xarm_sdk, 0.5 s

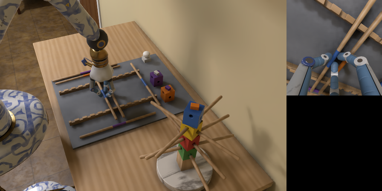R 462 127 34, 0 0 -100, 100 0 0, 16, tips 0 -15 147, 14 9 147, -14 9 147. Base. Camera 272 -706 807, 29 67 -68, 92 -40 0
arm.set_servo_cartesian([461.8, 126.9, 33.9, 179.9, -0.2, 90.2])
arm.set_gripper_position(93)
arm.move_thumb(0.0, -14.5, 147.4)
arm.move_index(14.0, 8.7, 146.7)
arm.move_middle(-13.8, 8.8, 146.7)
base.move(0.0, 0.0, 0.0)

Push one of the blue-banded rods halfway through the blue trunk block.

arm.set_gripper_position(1)
arm.move_thumb(0.0, -4.3, 143.6)
arm.move_index(11.7, 4.8, 146.2)
arm.move_middle(-11.8, 3.1, 146.2)
base.move(0.1, -0.2, 0.0)
